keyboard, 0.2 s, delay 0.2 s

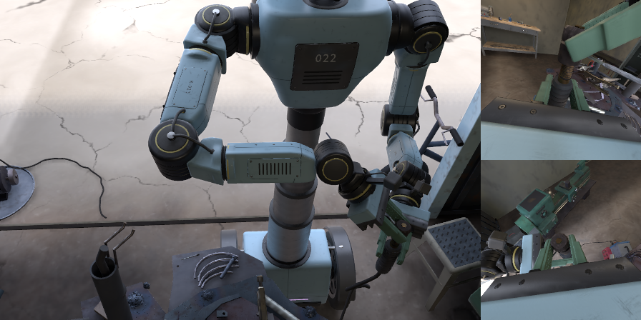R 319 716 480, 71 64 -29, -39 0 -92, 31. L 314 790 467, -41 11 -91, -91 -1 41, 32. Camera 989, 0 73 68, 100 0 0

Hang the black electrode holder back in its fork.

R> x31 L> z18
